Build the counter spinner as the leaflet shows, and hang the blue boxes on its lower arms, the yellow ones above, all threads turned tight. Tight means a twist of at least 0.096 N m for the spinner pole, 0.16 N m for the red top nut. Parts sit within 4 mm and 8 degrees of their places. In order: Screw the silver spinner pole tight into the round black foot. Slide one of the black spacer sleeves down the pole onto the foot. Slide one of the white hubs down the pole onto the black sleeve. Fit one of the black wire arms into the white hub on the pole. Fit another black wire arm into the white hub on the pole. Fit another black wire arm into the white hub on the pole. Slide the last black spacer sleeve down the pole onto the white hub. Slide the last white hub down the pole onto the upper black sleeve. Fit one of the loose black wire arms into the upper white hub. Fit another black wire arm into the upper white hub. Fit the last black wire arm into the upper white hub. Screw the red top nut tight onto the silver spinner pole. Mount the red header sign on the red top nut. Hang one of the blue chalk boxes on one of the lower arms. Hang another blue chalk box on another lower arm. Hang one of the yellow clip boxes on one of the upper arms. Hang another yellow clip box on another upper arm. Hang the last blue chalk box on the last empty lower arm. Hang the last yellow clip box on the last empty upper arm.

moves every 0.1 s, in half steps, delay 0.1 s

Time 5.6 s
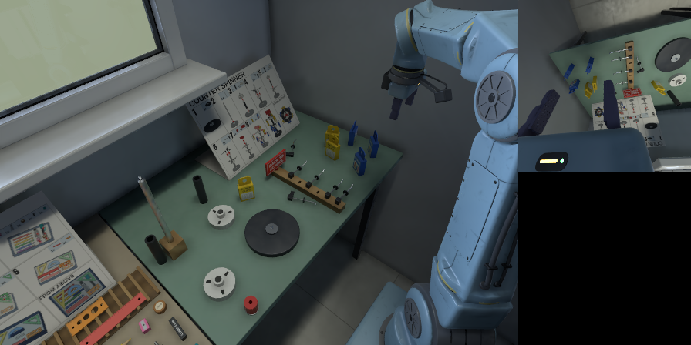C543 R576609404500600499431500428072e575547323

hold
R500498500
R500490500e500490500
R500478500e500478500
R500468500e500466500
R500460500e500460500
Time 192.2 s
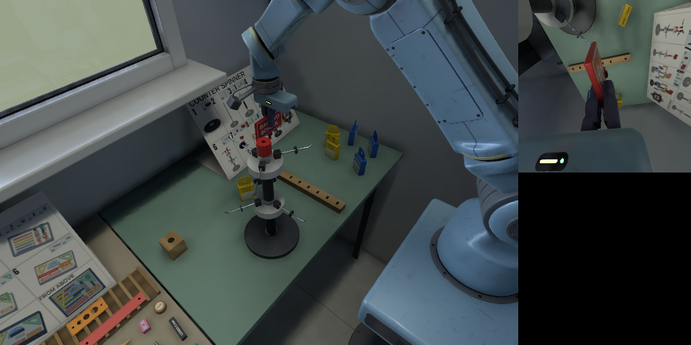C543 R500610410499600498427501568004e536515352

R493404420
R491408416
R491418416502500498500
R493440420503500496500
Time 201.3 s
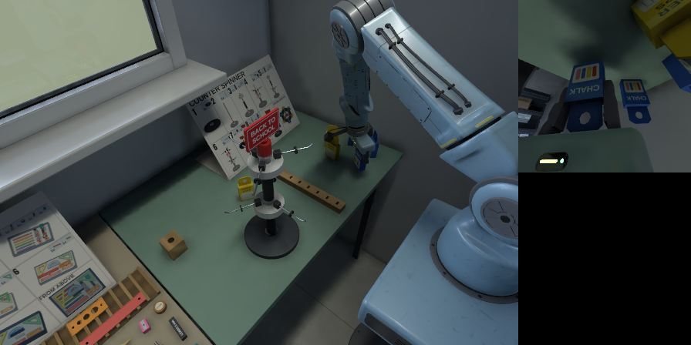C543 R574669444519598503481501598045e547549402

R454412510500484500500
R436410511500482500500
R422412511500482500500
R412420510500482500500
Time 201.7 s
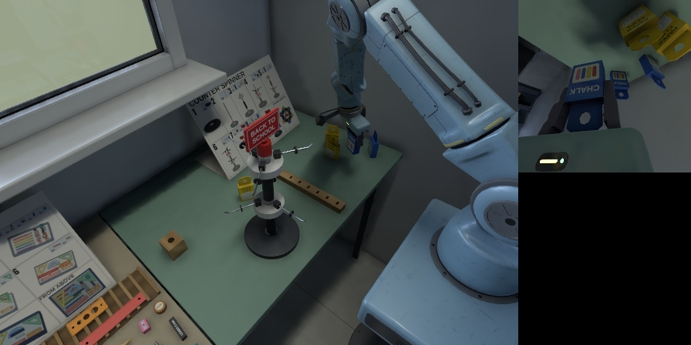C543 R564650446518598506469500595045e543537392

R408428507502482500500
R403434503502484502500e480478457
R399440498500484500500e479486461
R394446495500484500500
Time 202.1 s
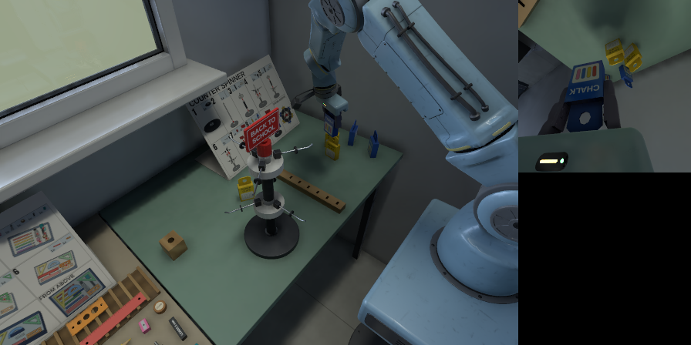C543 R541632447517598509455500589045e536530378

R390452491500486500500
R391458485500488500500
R392464479500488502500
R389470470502488502500
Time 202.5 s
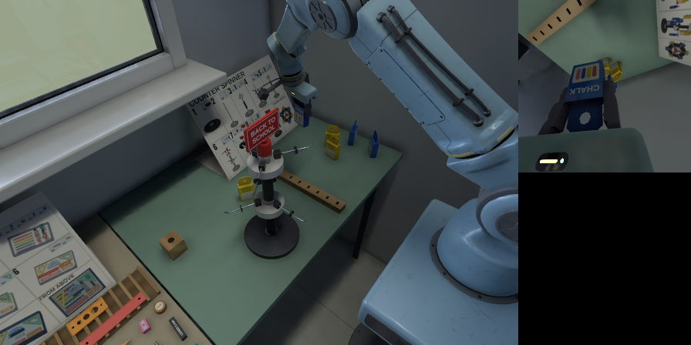C543 R517622445516598510446500584045e529531371

R388476464502490500500
R391484457500492500500
R394492449500494500500
R399500442
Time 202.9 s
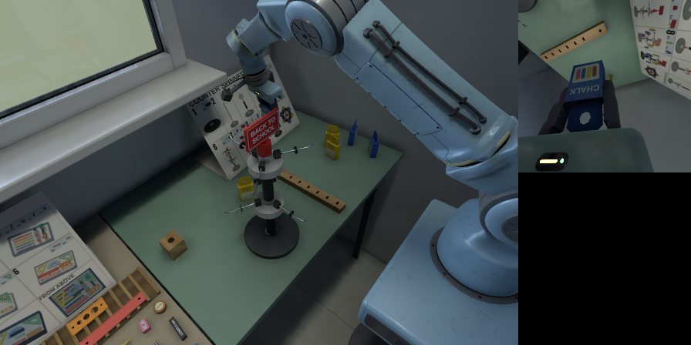C543 R495617438515598512441499581045e523534365

R400506432
R409514427
R418522420500502500500
R425530413500504500500
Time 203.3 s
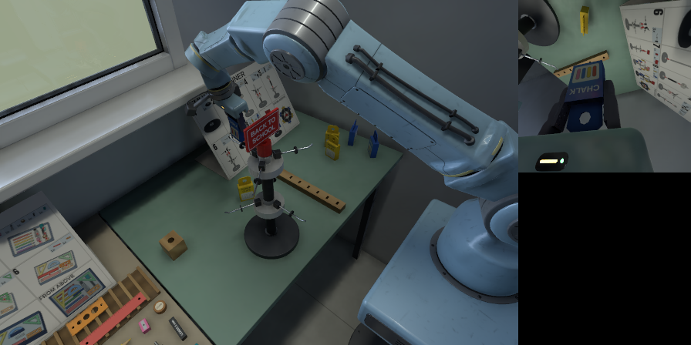C543 R472619421515598513440499580045e513542354

R434538408500506500500
R445546403500510500500
R457552403500512500500
R469556401498514500500
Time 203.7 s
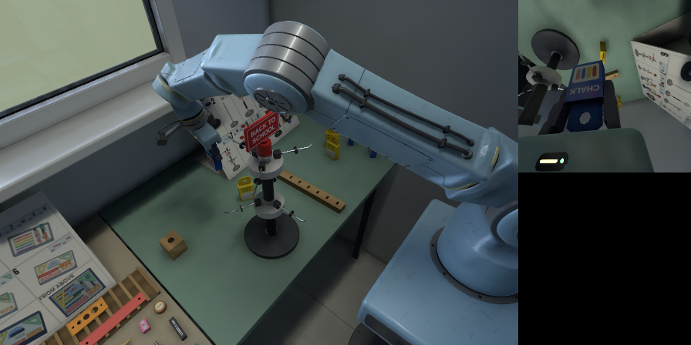C543 R459627403516598512444499583045e507547346

R482560401498516500500
R497568403500518500500
R512570411500518500500
R532566432498520500500
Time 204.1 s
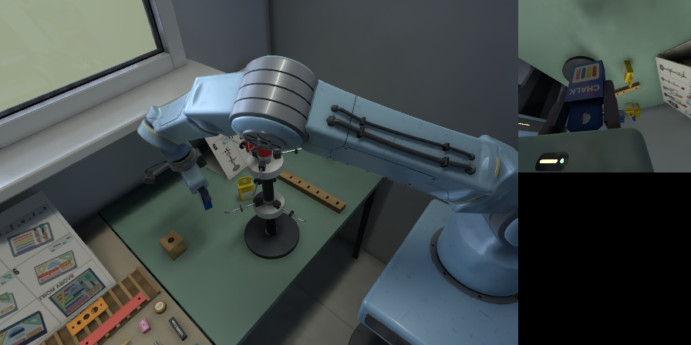C543 R455642379518598510456499590045e502552328

R546558460498520500500
R549542485500512500500
R540522502500506498500
R522508505
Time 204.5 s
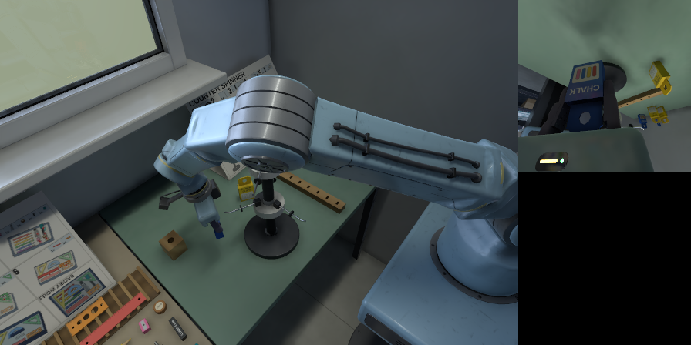C543 R465653372519598508467499594045e502552324

hold
hold
R508504503
R515508508500500502500
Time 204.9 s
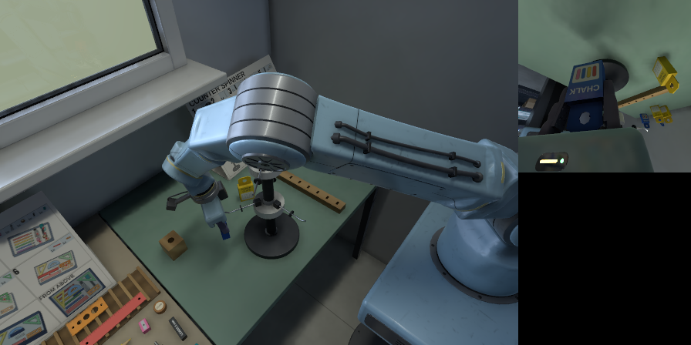C543 R466654372520598507467500595045e502552325

R519510509
R519510509
R519510507
R521506507
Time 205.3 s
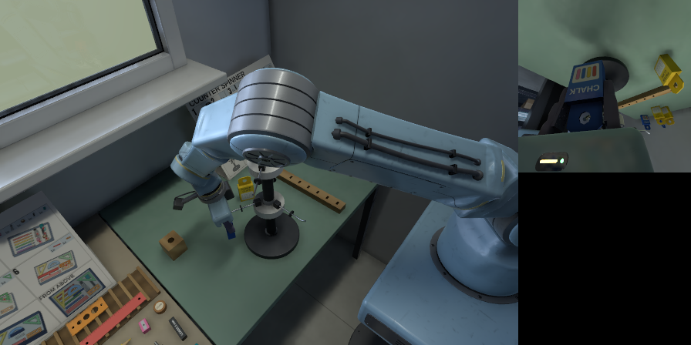C543 R471656374519598507467499595045e503551326

R523504507
R521502507
R514500504
hold
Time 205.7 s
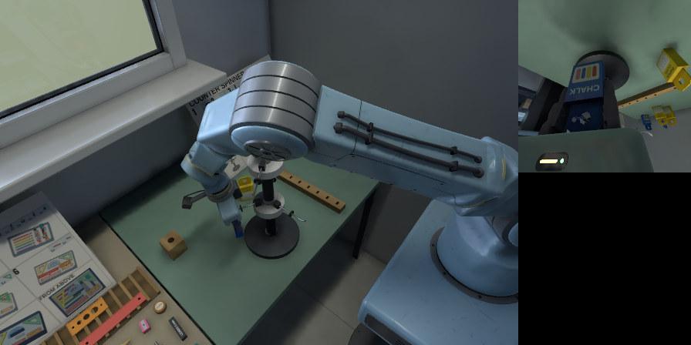C543 R475657375519598507467499595045e503550327

R500500500
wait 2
R502502500
R502506500500500500514
hold
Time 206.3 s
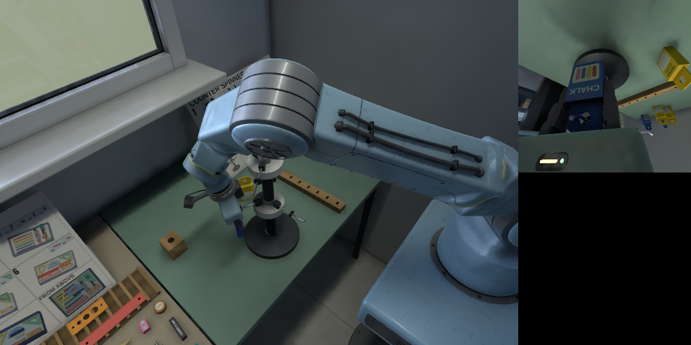C543 R476657376519598507467499595045e503550327

hold
hold
R500500502
R497500506
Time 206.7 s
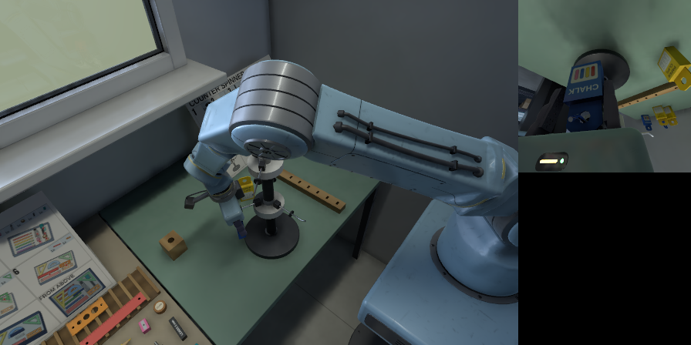C543 R476658376519598507467499595059e503550328

R497500508
R499500506
hold
hold
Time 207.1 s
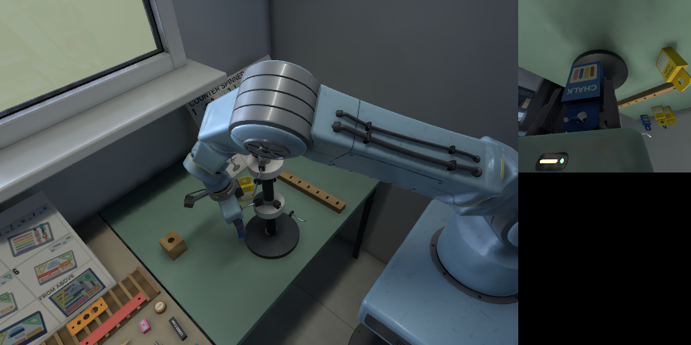C543 R475658377519598507467499595059e503550328

hold
R494476499
R490448497
R486426498
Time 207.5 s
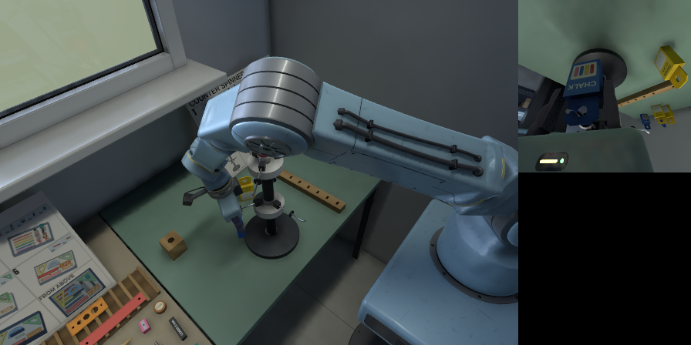C543 R475654377519598507467499595059e504549328

R479412503
R473400518
R469394536500500500500
R468394554
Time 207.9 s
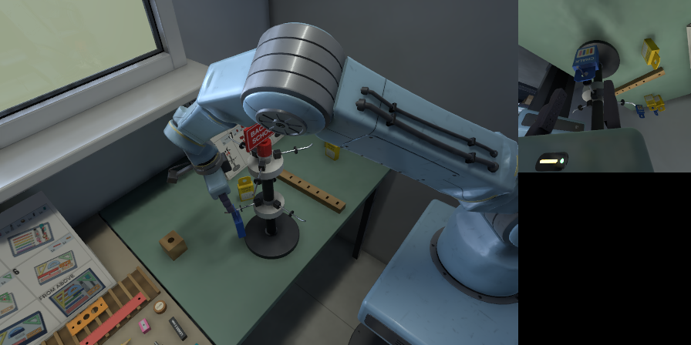C543 R469631381518598507467499595059e509539328

R473398565
R481406576
R492412586499500504495
R502430585495498522500
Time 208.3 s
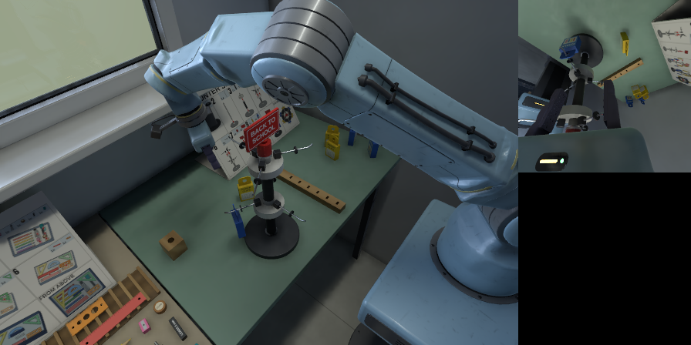C543 R464610396517598507467499595059e513536339

R512446576488496541478
R519462563484496554500
R523474552479498562500
R526484542477500563500
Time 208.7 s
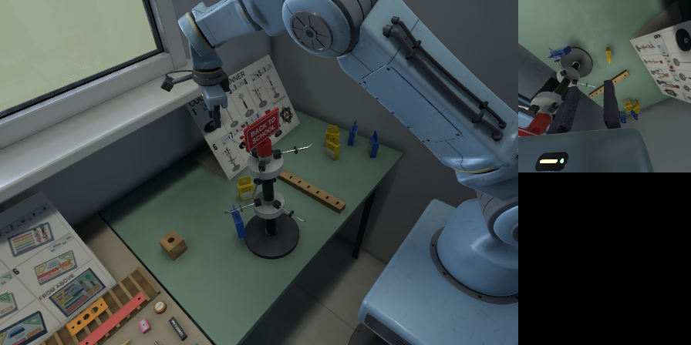C543 R467602409486599497466498594037e522527350

R533488539475502563500
R539492536471506563500
R546494535467508560500
R556500534464512558500
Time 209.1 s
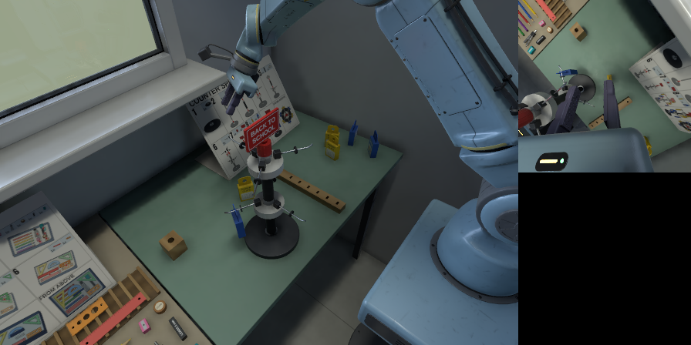C543 R475599417443580480469502595037e540518365

R564504533462516555500
R576512533459518551500
R586518532457522547500
R598528534454528538500
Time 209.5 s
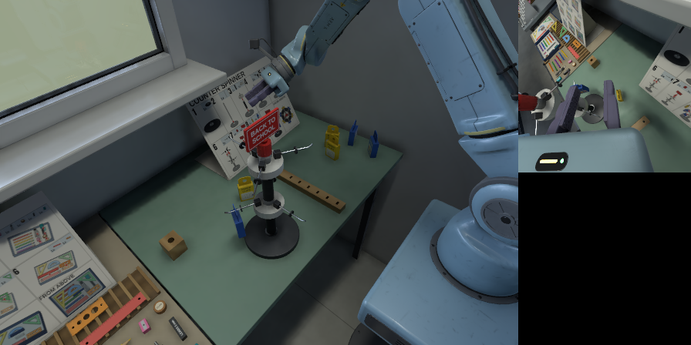C543 R490600424415544471478520596037e556520383

R607534531455530530500
R611542530459532522500
R613550528464536513500
R610554523469538504500e548522533
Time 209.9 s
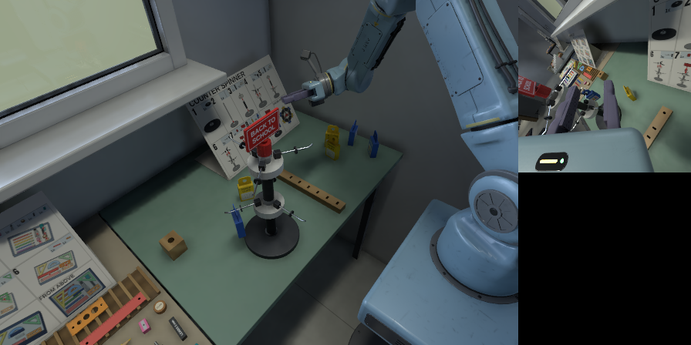C543 R513608431403518485495546589037e571527398

R608556519474540496500
R610560519479544489500
R612562520484548484500
R610566519491552481500
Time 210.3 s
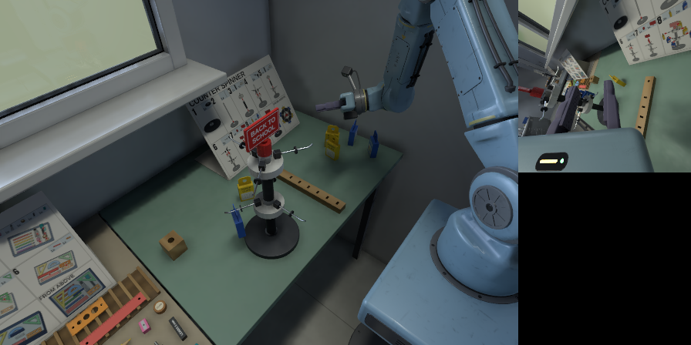C543 R540622436404523517528561574037e583532404

R610570519495554477500
R610570519502556474500
R607568517508558471500
R598566518514558470500
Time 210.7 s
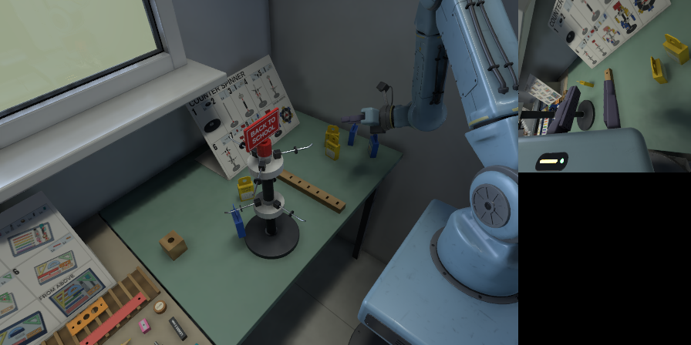C543 R562636439422538550562554557037e586535407

R592564519518558470500
R586562518523558469500
R576554517526554469500
R566550519531552468500
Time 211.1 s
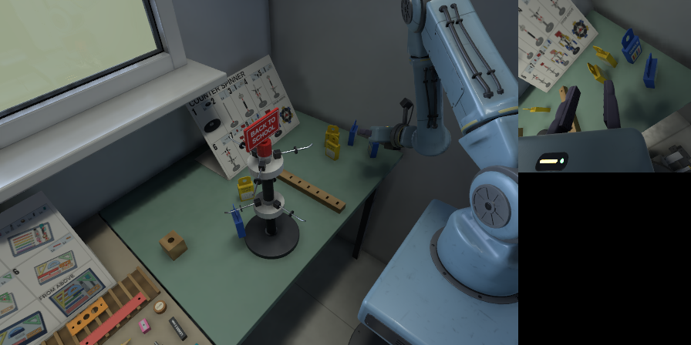C543 R584650443465540585593527526037e583552416

R556548522533550468500
R539542524532544470500
R526532520530534476500
R512520512520520487500
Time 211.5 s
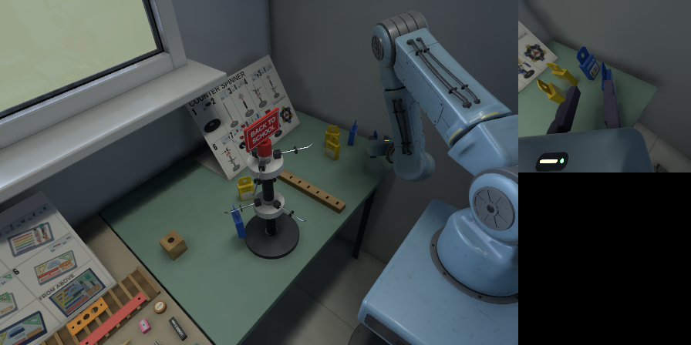C543 R593659448499525597600504500037e575568420

R499506504509508495500
R496500501
hold
hold
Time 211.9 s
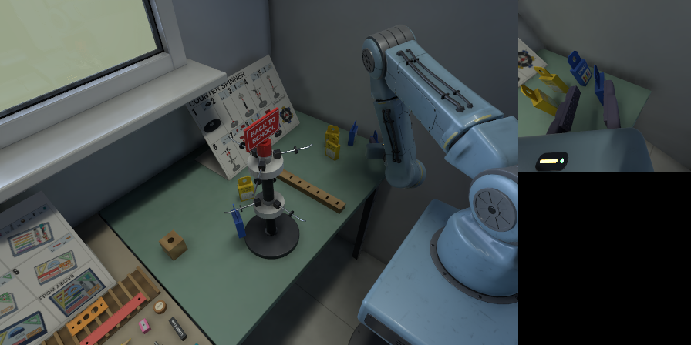C543 R594660449506519598600500494037e571575421

hold
R500522500500498500500
R500542502
R499552510500498500500
R499550520500498500500
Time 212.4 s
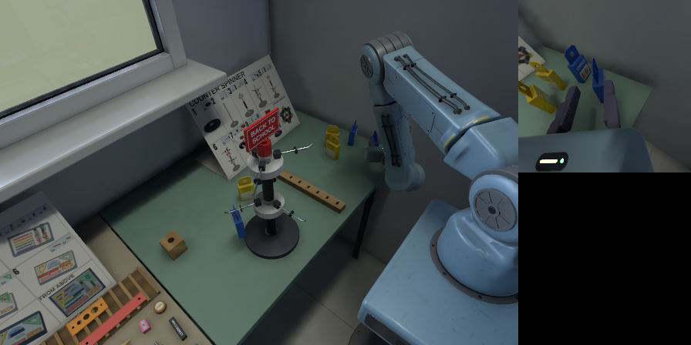C543 R594665449505519598600500495037e570580422

R502534533
R500516540
R495506536
R490504525
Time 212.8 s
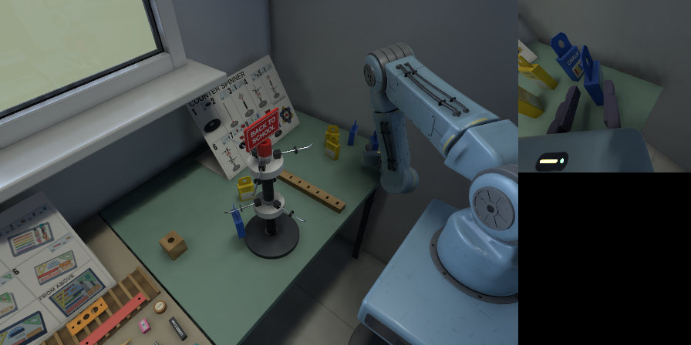C543 R594673455504519598600500496037e575585423

R492502513
hold
hold
R500500498500500500463
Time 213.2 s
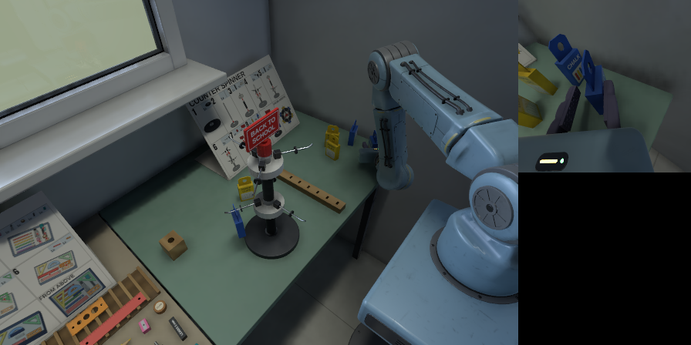C543 R593673459504519598600500496037e576584424

hold
R500500500
hold
hold
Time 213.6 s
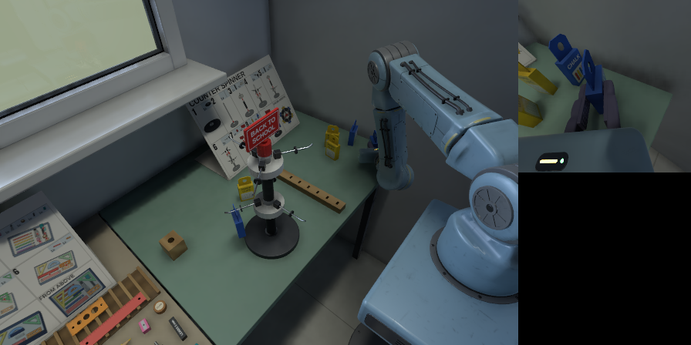C543 R593673459504519598600500496019e576584424

hold
R500498500
R500490500
R500480500
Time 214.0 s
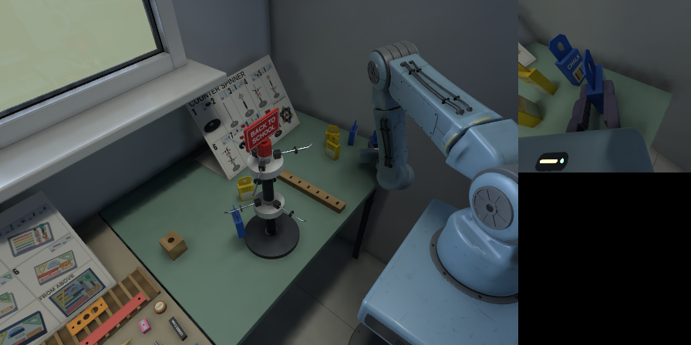C543 R593673459504519598600500496018e576584424

R500476500
R500480500
R500488500
hold
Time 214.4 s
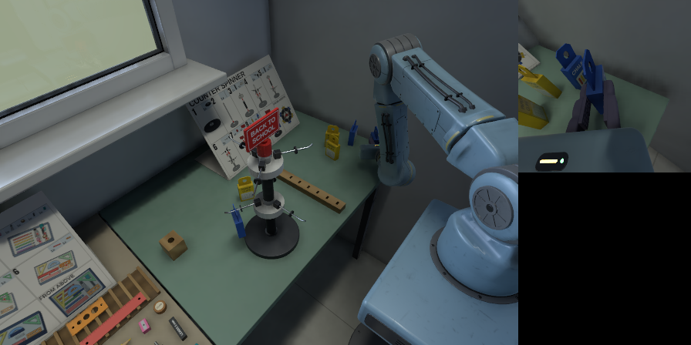C543 R593669459504519598600500496018e576579423

hold
hold
R492476501500496500500e491476495
R477450503498490500500e488446488
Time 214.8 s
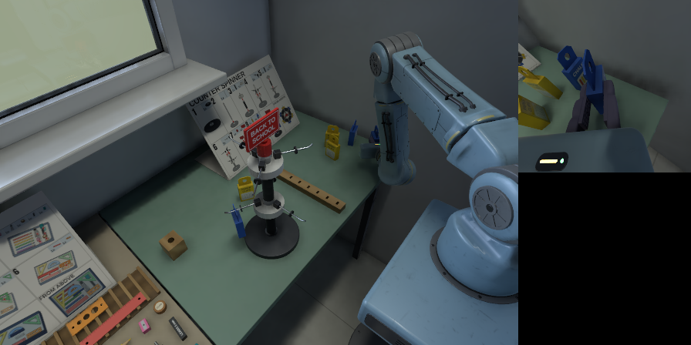C543 R592666459503519598600500497018e575577423

R449432503496482499500
R427424502494472499500
R406426497494464499500
R392432491494458499500
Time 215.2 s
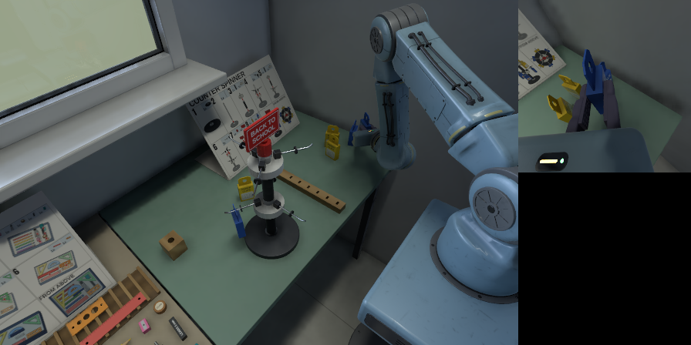C543 R580652459487522597599500513018e573564419

R381444483494454501500
R378454475496450501500
R376466465497446504500
R377478455499444504500
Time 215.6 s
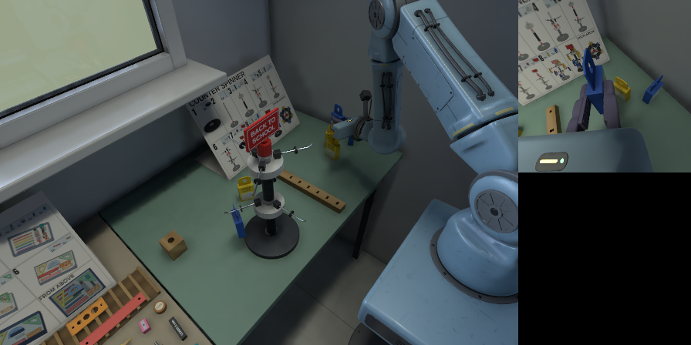C543 R551640453450525583586502551018e566546410

R378488445501442504500
R382498435501442504500
R389510426501442504500
R396520417503442505500
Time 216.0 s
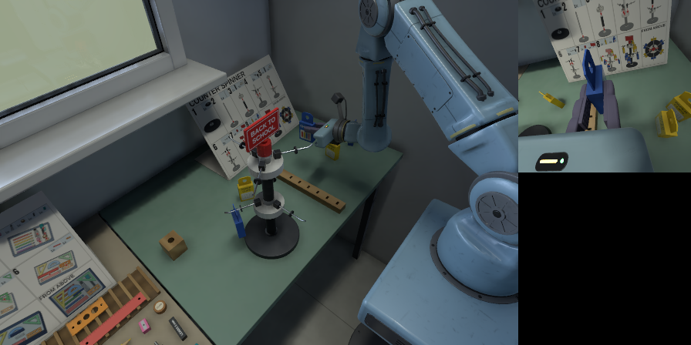C543 R525639440419523555557504582018e560546407

R406530408505444505500e480540511
R418538404505448505500
R440538409504464503500
R455538417502478502500
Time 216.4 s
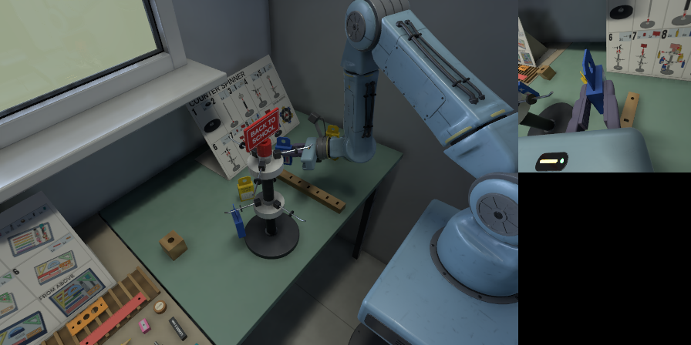C543 R509645422405519525526502597018e556553409

R475530436
R488522456
R495512475
hold
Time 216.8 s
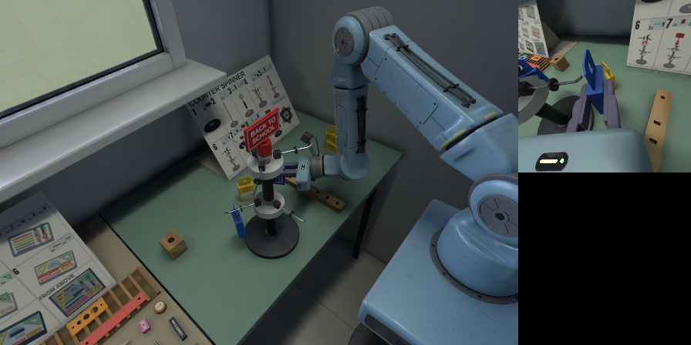C543 R504651409404518519520502598018e551560409

hold
hold
R499506492
R498512484500502498500
R497514479
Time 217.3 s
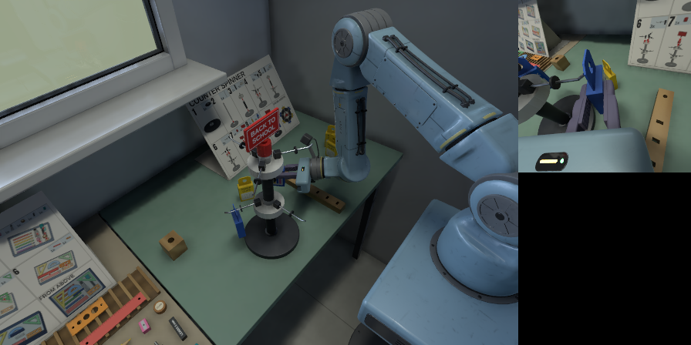C543 R504652408404518520520502598018e550562410

R495512479
R495510477
R495506475
R495504477
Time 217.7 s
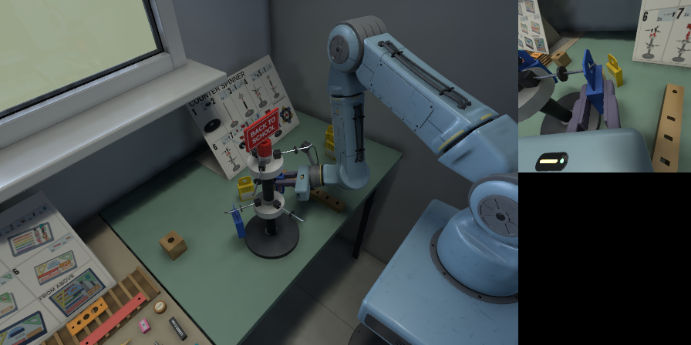C543 R503654404404519520521501598018e549565410

R497506481500500500513
R497506490
hold
hold
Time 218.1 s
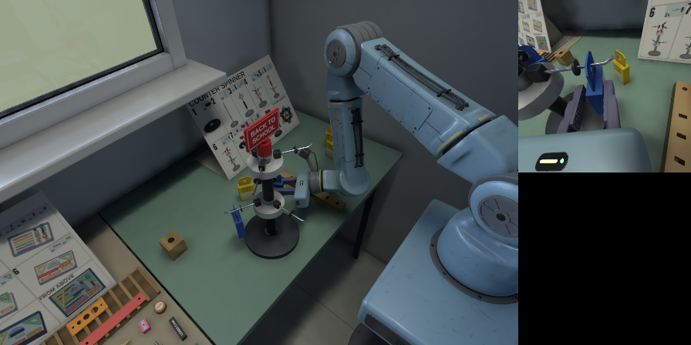C543 R502655400404519520521501598031e547567410

hold
R501500504
R503500508
R503500508
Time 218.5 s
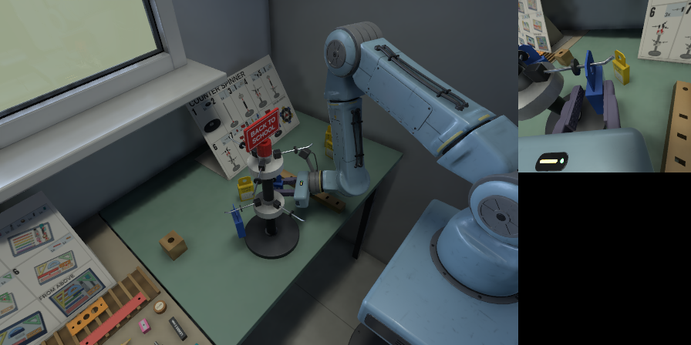C543 R502655400404519520521501598031e547567410

hold
hold
hold
R521496495
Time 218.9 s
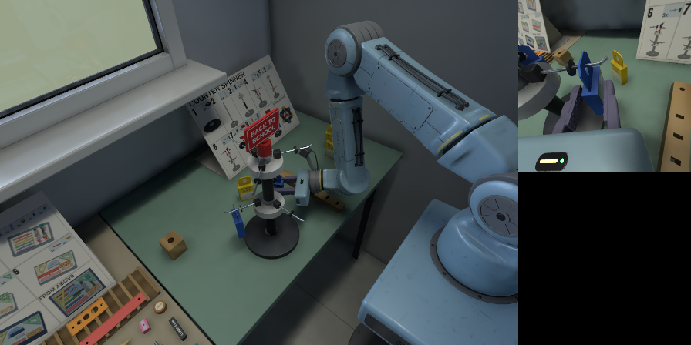C543 R503655401404519520521501598031e548566410

R546490490
R561484496502500502500
R563482509505502507500
R556476546507504509500
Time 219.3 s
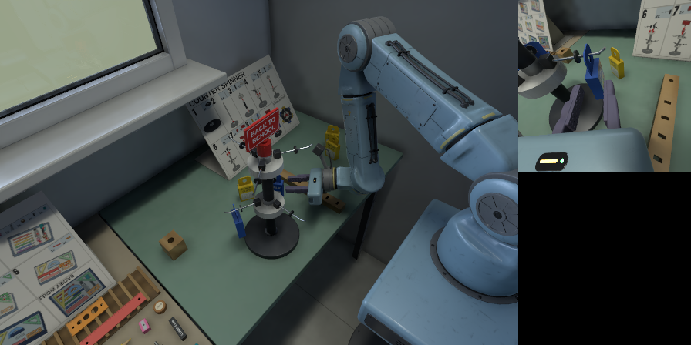C543 R515652401404516521522500598031e559566415

R547470585509508511504
R542468605509512511500
R547470610505518511500
R558476607501526506500
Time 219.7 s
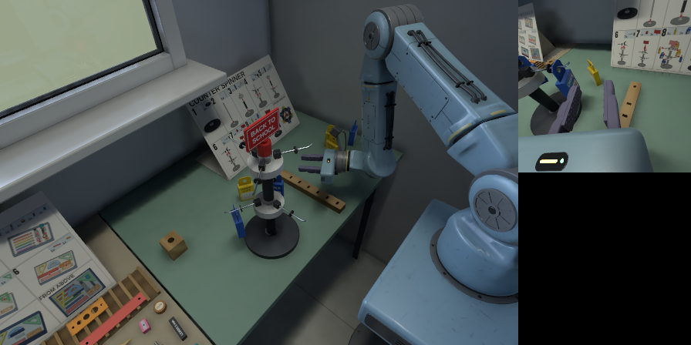C543 R523647419405508529529497596035e569562417

R569482598499532504500
R584490590496540501500
R598500576492544497500
R609514560491548493500
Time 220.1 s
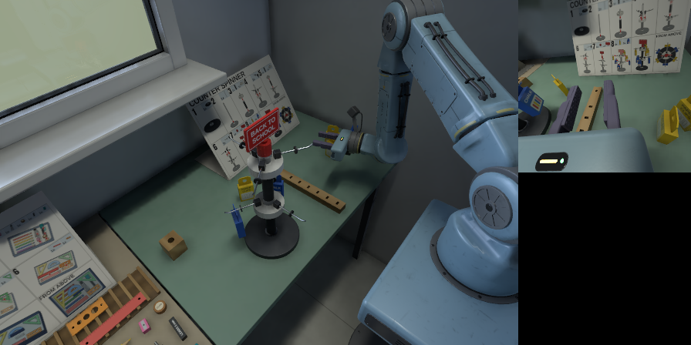C543 R540644440415508552552500585035e578558418

R613528546489550490500
R597548532489542492500
R573564524493530493500
R537562521497516495500
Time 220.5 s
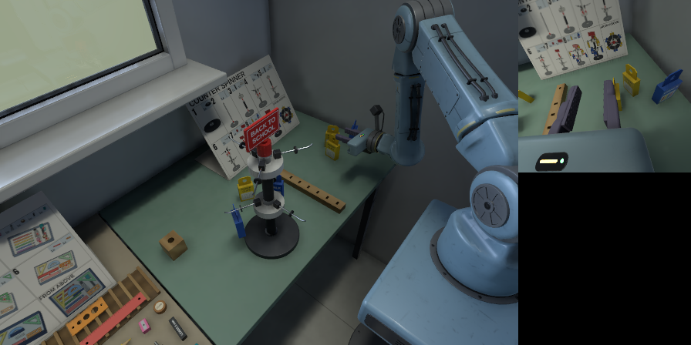C543 R562651449437517576577501564035e585560420

R505546519
R495526509
hold
hold
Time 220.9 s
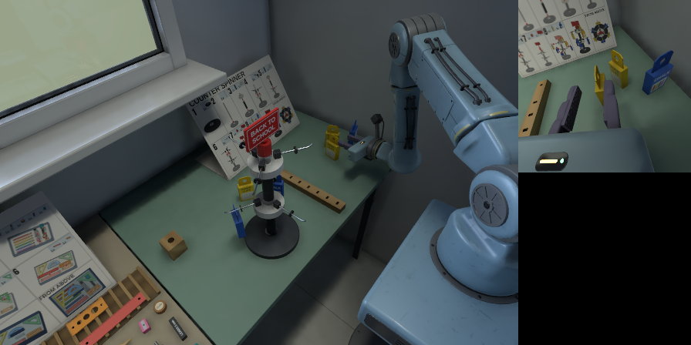C543 R564660452440518578580501561035e585570423

hold
R500522502
R498544502498498500500
R493556509
R486554516500498500500
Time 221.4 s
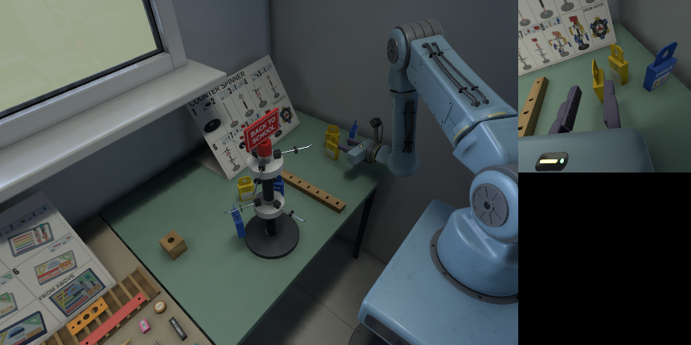C543 R564666453440519578579501561035e585577424

R478536525
R474516531
R474506525
R476506513
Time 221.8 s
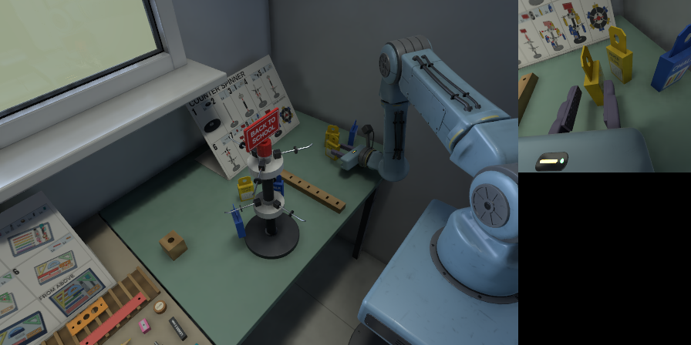C543 R560673457439518577579501562035e582582424

R485502504
R496500501
hold
R500500500500500500465
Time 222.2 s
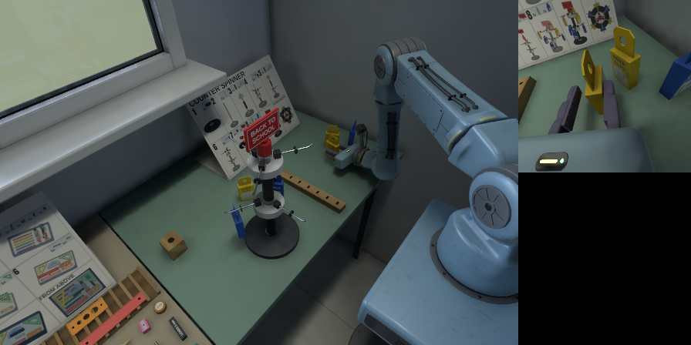C543 R557673459439519577579501562035e580582424

hold
hold
hold
hold
